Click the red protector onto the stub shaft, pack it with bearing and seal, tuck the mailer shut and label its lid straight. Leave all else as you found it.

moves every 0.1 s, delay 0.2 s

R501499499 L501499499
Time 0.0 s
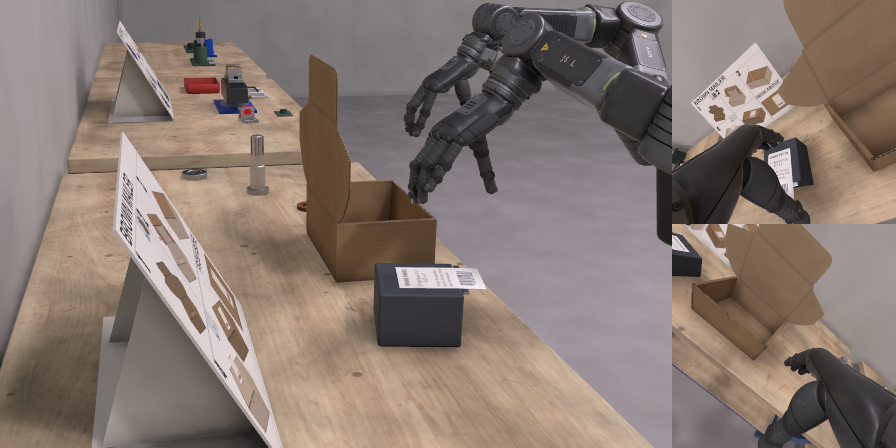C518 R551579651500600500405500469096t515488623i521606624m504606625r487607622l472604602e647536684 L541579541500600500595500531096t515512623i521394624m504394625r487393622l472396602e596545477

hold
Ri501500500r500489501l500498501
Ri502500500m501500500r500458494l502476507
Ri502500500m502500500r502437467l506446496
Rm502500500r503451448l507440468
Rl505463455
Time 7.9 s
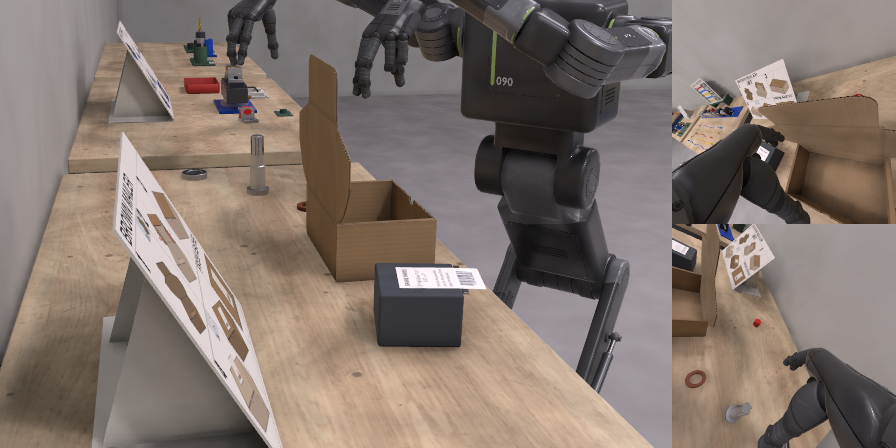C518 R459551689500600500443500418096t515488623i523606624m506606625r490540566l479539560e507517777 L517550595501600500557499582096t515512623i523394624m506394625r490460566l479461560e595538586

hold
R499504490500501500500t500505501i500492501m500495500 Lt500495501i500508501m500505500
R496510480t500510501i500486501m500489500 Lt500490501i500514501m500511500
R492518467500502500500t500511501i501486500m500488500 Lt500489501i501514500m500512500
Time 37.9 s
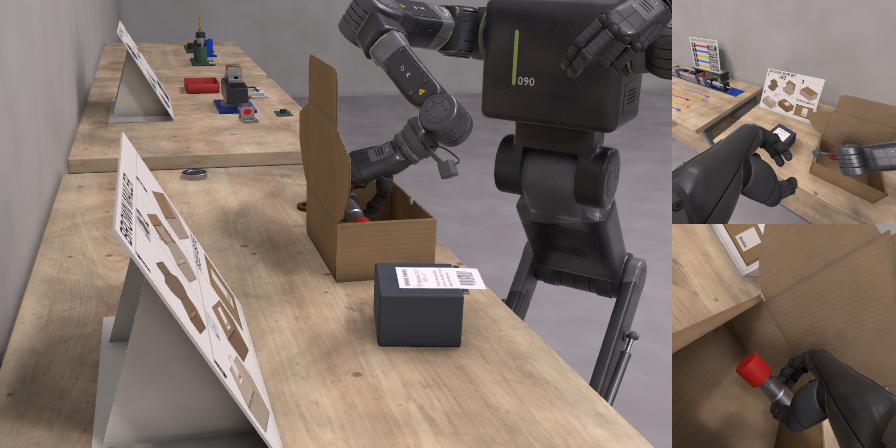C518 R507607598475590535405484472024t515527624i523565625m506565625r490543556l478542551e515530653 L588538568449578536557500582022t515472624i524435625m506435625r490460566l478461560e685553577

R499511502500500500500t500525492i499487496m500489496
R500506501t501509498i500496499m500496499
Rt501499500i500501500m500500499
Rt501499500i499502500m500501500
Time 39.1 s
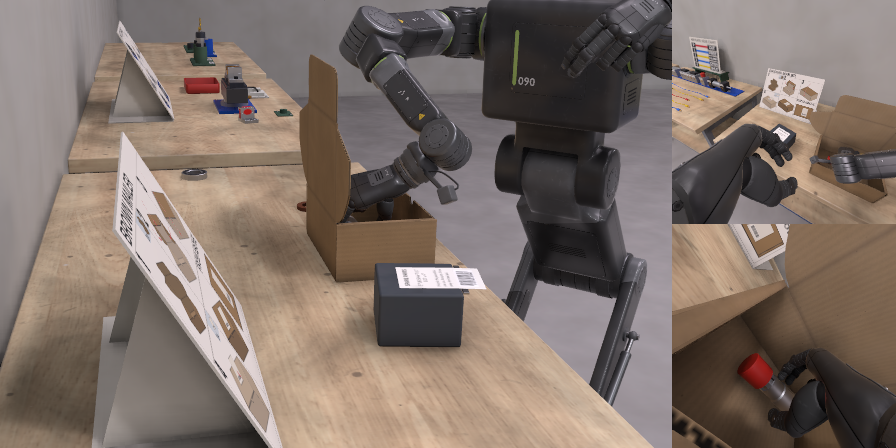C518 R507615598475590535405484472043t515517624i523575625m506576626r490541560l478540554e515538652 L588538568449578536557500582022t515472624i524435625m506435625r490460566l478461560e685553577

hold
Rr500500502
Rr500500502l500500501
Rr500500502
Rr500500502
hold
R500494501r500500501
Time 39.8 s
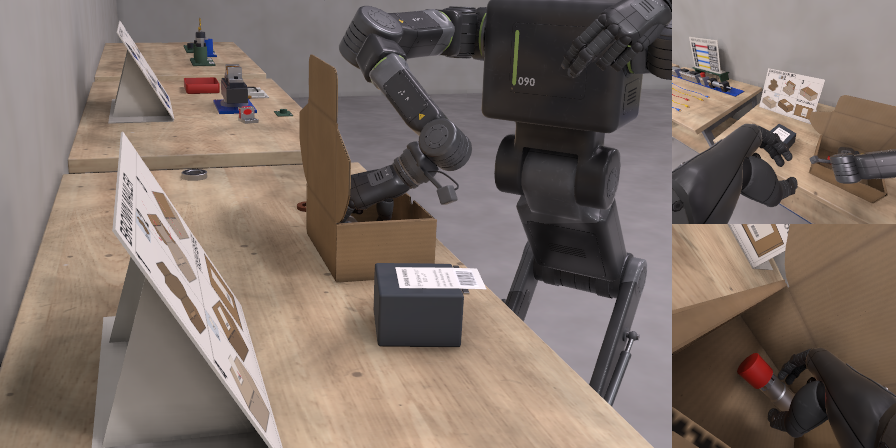C518 R507615598475590535405484472044t515518624i523576625m506576625r490541565l479539560e515538652 L588538568449578536557500582022t515472624i524435625m506435625r490460566l478461560e685553577

R500484501
R500472502
R500461502
R500453502e496470508
R500450504500499499500e496468510 Le499500500
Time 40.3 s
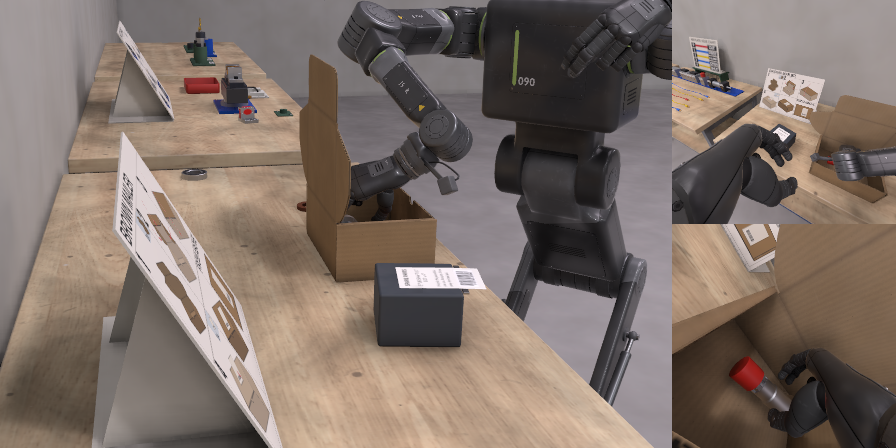C518 R507610598475590535405484472044t515518624i523576625m506576625r490541566l479539560e514534653 L588538568449578536558500582022t515472624i524435625m506435625r490460566l478461560e685553577

R502451512499497497500t500494500i501506500m500505500e489468517
R504453523498495494500t500489500i501511500m500511500e479468530
R505455534498493491500t500486500i500514500m500514500e474467540
R506457542498491489500
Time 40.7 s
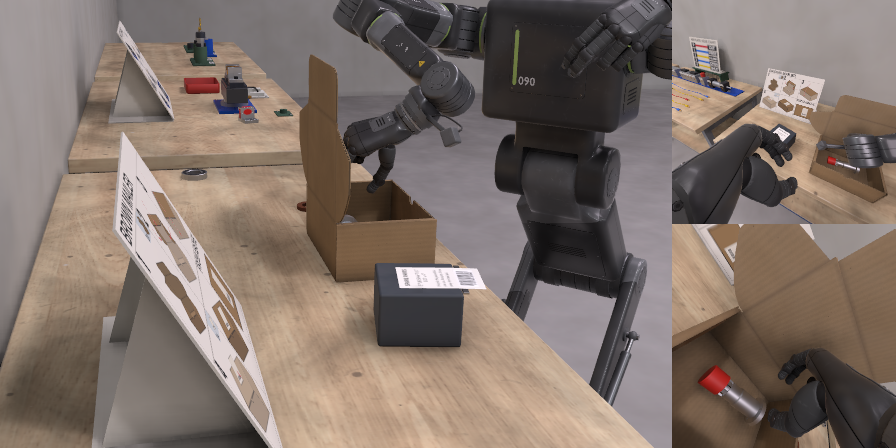C518 R508591599476591533406485470046t515517624i523577625m506577626r490541566l479539560e511522658 L588538568449578536557500582022t515472624i524435625m506435625r490460566l478461560e685553577

R507457545497489488500
R507459546497489488500t500498500
R506460546497490488500
R502463548497490488500
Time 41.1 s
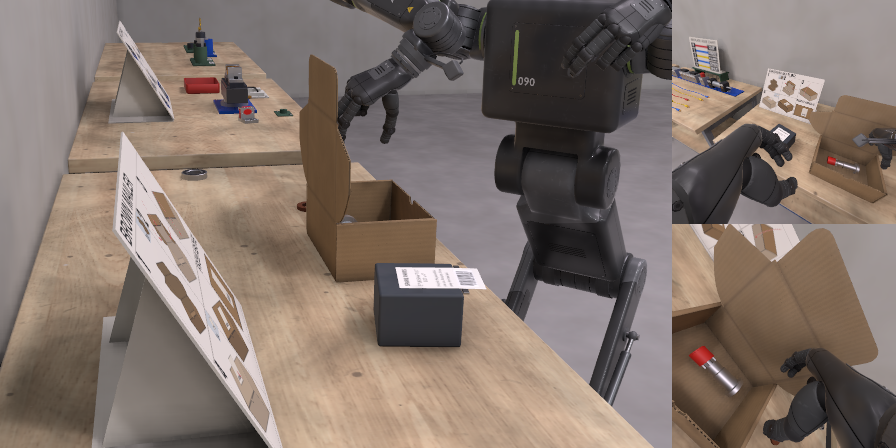C518 R511573614484595527409497459073t515503624i523591626m506591626r490541566l479539560e500510677 L588537568449578536558500582022t515472624i524435625m506435625r490460566l478461560e685553577

R493471550498491490500
R480482551498494494500e483509568
R469495549499497497500e486517567
R462506545499499499500e490525563
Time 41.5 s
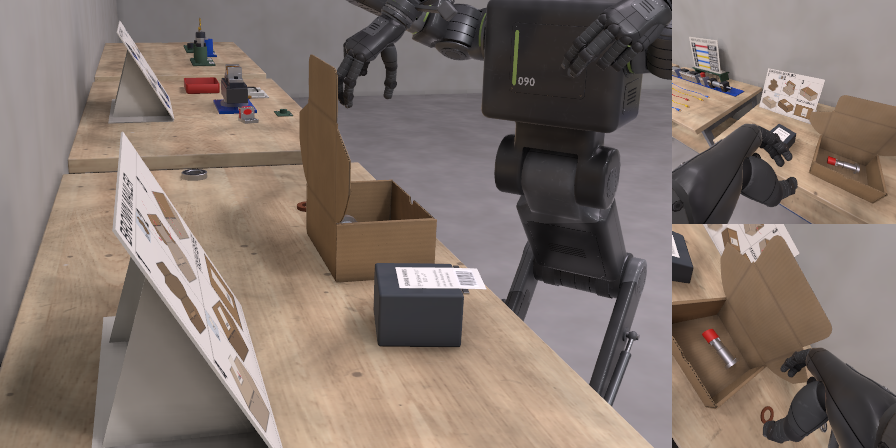C518 R512559633495598520416507447074t515502624i523591625m506591625r490541566l479539560e491508702 L588537568449578536558500582022t515472624i524435625m506435625r490460566l478461560e685553577

R458512542500500501500e494530558
R457512540500500502500e499532555
R458512540499500502500e504534557
R458513540499501502500e508536554
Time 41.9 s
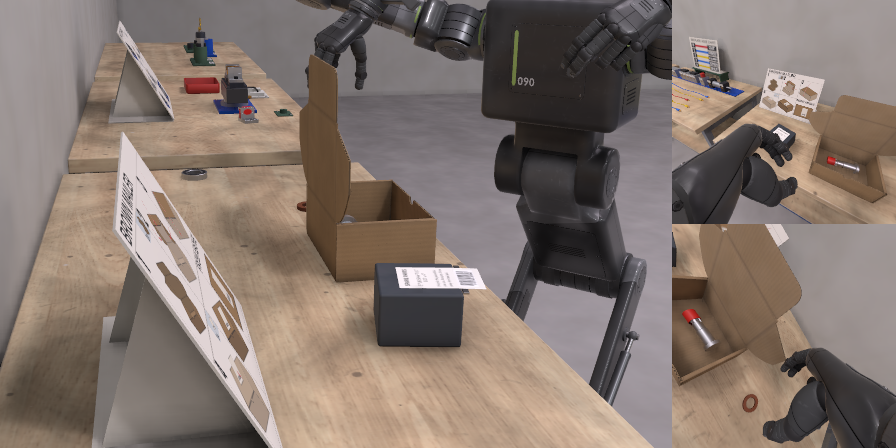C518 R499560651497598518417508444074t515502624i523591625m506591625r490541566l479539560e488517728 L588537568449578536558500582022t515472624i524435625m506435625r490460566l478461560e685553577

R458513541499501503500e513536549
R458512540499501503500
R458513540
R458512539499500502500
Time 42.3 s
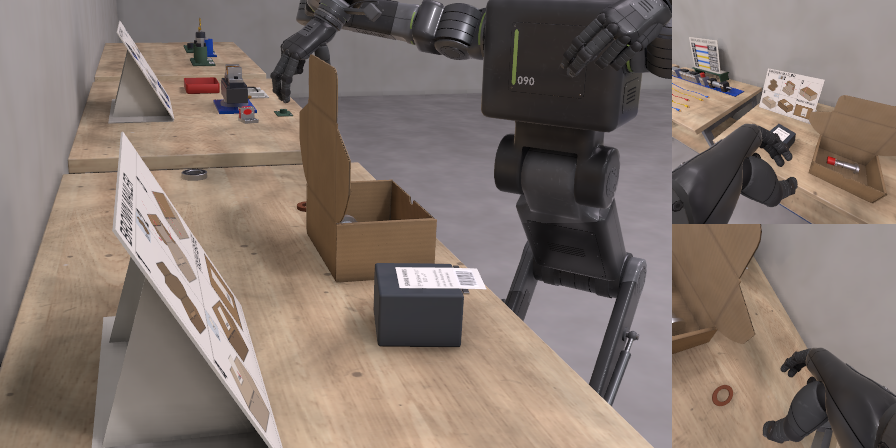C518 R481565668494598517417505444074t515502624i523591625m506591625r490541566l479539560e491531750 L588537568449578536558500582022t515472624i524435625m506435625r490460566l478461560e685553577

R458513540499501503500e524528535
R458512540499501503500e522526528
R459512539499500503500e521523523
R459512539499500503500e520519520
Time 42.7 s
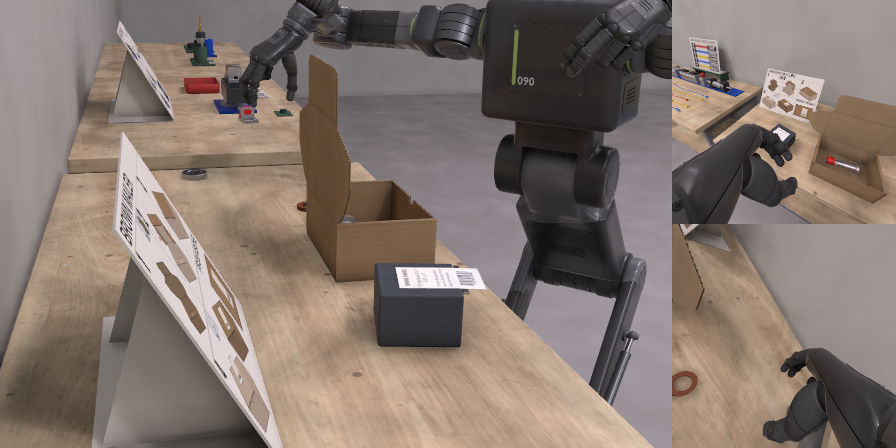C518 R464571685492598515417502445074t515502624i523591625m506591625r490541566l479539560e500543766 L588537568449578536558500582022t515472624i524435625m506435625r490460566l478461560e685553577

R458512539499501503500e518516517
R458513539499501502500e514513512
R458515538499501502500e511509509
R459518536498501501500e508507506
